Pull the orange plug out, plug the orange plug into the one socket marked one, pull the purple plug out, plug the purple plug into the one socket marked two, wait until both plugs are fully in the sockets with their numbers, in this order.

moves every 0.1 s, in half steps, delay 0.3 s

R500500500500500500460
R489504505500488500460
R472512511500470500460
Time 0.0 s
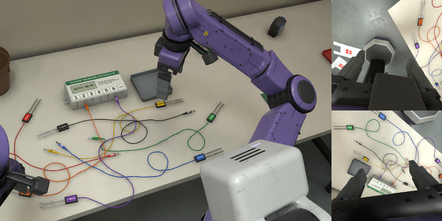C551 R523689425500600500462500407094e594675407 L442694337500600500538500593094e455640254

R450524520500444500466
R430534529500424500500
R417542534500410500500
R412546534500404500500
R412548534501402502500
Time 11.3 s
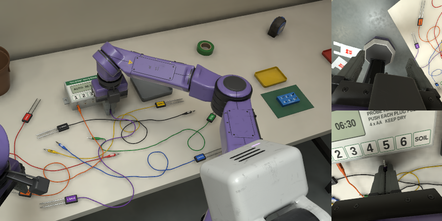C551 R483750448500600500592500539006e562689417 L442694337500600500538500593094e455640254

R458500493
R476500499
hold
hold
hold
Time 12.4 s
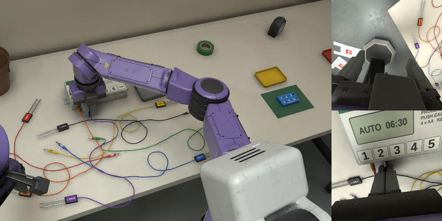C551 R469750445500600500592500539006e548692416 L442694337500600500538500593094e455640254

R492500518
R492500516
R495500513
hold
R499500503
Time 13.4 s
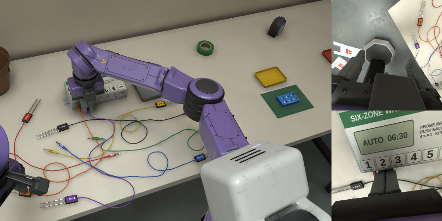C551 R467749448500600500592500539006e544692415 L442694337500600500538500593094e455640254

R501500497500500500515
R499498498500500500509
R500492500
R500480500
R502462499
R503444497
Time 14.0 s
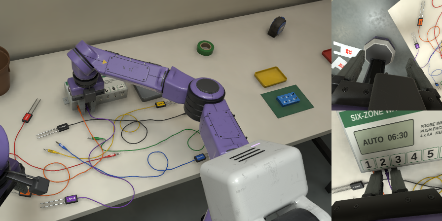C551 R467750448500600500592500539014e545692415 L442694337500600500538500593094e455640254

R503420492
R505406485
R506406482
R508418482
R505448487
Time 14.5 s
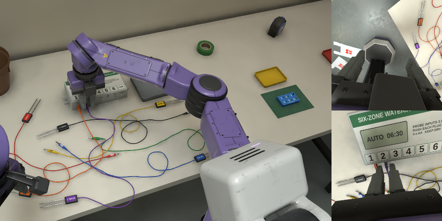C551 R468741448500600500592500539015e546688416 L442694337500600500538500593094e455640254

hold
hold
R500500500
hold
hold
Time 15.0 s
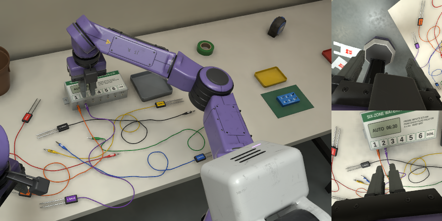C551 R469726445499600500592500539015e547683417 L442694337500600500538500593094e455640254

R500498500500500500540
R500498500500500500540
R500500500500500500540
R500500500500500500540
R502500499500500500537
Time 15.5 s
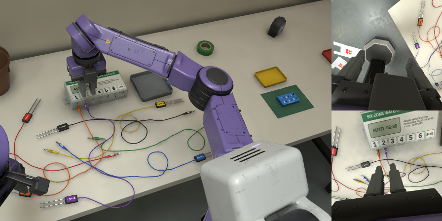C551 R469726445500600500592500539033e547683416 L442694337500600500538500593094e455640254

hold
hold
hold
hold
hold
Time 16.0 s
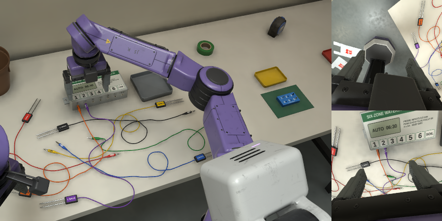C551 R469726445500600500592500539094e547683417 L442694337500600500538500593094e455640254

hold
hold
hold
hold
hold
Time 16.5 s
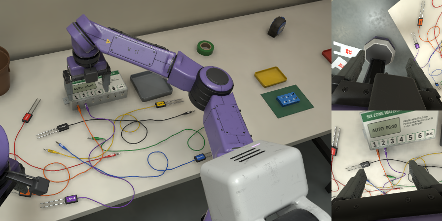C551 R469726445500600500592500539094e547683417 L442694337500600500538500593094e455640254

hold
hold
hold
hold
hold
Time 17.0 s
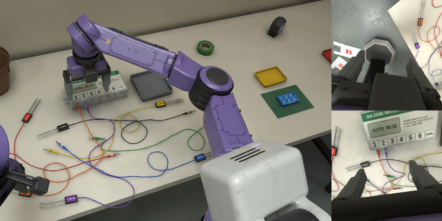C551 R469726445500600500592500539094e547683417 L442694337500600500538500593094e455640254

hold
hold
hold
hold
hold
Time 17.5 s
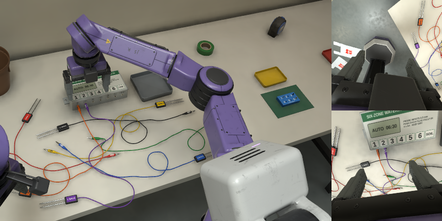C551 R469726445500600500592500539094e547683417 L442694337500600500538500593094e455640254

done
